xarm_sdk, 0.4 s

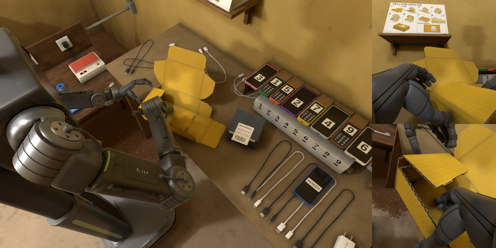R 378 -11 871, -13 -7 -99, 74 66 -14, 77, tips 13 -6 103, 18 88 105, 3 79 105, -11 90 102, -23 88 86. L 399 114 928, 57 -65 -50, -78 -24 -58, 62, tips 12 -2 105, 18 -77 105, 3 -77 105, -10 -77 102, -23 -78 91. Base. Camera 167 -533 1668, 29 46 -84, 77 -64 -9
right.set_servo_cartesian([378.4, -11.5, 871.0, -171.8, -1.6, 131.2])
right.set_gripper_position(816)
right.move_thumb(13.5, -6.4, 102.8)
right.move_index(17.7, 88.3, 104.5)
right.move_middle(3.3, 78.9, 105.5)
right.move_ring(-10.8, 90.5, 101.8)
right.move_little(-23.5, 88.0, 85.7)
left.set_servo_cartesian([399.2, 114.3, 927.7, -130.8, -40.3, -109.8])
left.set_gripper_position(657)
left.move_thumb(12.4, -1.9, 104.6)
left.move_index(17.9, -76.7, 105.3)
left.move_middle(3.2, -76.9, 105.1)
left.move_ring(-10.4, -76.6, 102.1)
left.move_little(-22.8, -78.1, 90.6)
base.move(0.0, 0.0, 0.0)

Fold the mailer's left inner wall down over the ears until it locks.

right.set_servo_cartesian([374.8, -15.2, 855.1, -168.4, -2.4, 131.0])
right.set_gripper_position(850)
right.move_thumb(13.1, -6.8, 103.0)
right.move_index(17.9, 89.4, 104.4)
right.move_middle(4.3, 100.1, 104.8)
right.move_ring(-10.9, 90.4, 101.9)
right.move_little(-23.4, 88.2, 85.7)
left.set_servo_cartesian([400.5, 113.9, 927.1, -131.0, -40.5, -109.7])
left.set_gripper_position(663)
left.move_thumb(14.4, -2.0, 103.6)
left.move_index(17.8, -76.9, 105.3)
left.move_middle(3.3, -77.1, 105.1)
left.move_ring(-10.4, -76.8, 102.1)
left.move_little(-22.8, -78.0, 90.8)
base.move(0.1, 0.1, 0.0)
